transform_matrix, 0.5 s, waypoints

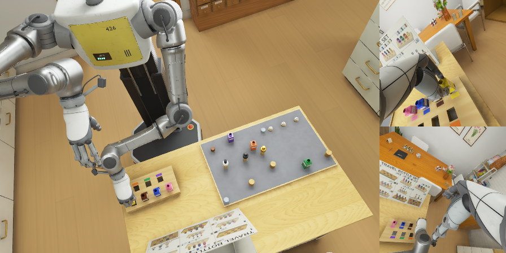R 562 9 548, 0 0 -100, 100 0 0, 104, tips 9 -10 133, 25 112 135, 7 113 135, -11 113 131. L 604 -42 94, 0 0 -100, -96 -29 0, 11, tips 15 -31 134, 16 -68 135, 7 -49 68, -11 -47 60. Base. Camera 951 365 1253, -51 -9 -86, 5 99 -13
right matrix: 0.000 1.000 -0.002 0.562 1.000 0.000 -0.001 0.009 -0.001 -0.002 -1.000 0.548; gripper: 0.104; thumb: 0.009 -0.010 0.133; index: 0.025 0.112 0.135; middle: 0.007 0.113 0.135; ring: -0.011 0.113 0.131
left matrix: 0.290 -0.957 0.002 0.604 -0.957 -0.290 -0.001 -0.042 0.001 -0.002 -1.000 0.094; gripper: 0.011; thumb: 0.015 -0.031 0.134; index: 0.016 -0.068 0.135; middle: 0.007 -0.049 0.068; ring: -0.011 -0.047 0.060
base: 0.000 0.000 0.000

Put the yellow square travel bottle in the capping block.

right matrix: 0.000 1.000 -0.002 0.562 1.000 0.000 -0.002 0.009 -0.002 -0.002 -1.000 0.548
left matrix: 0.290 -0.957 0.002 0.605 -0.957 -0.290 -0.001 -0.040 0.002 -0.002 -1.000 0.093; gripper: 0.000; thumb: 0.014 -0.044 0.130; index: 0.018 -0.055 0.131; middle: 0.007 -0.048 0.068
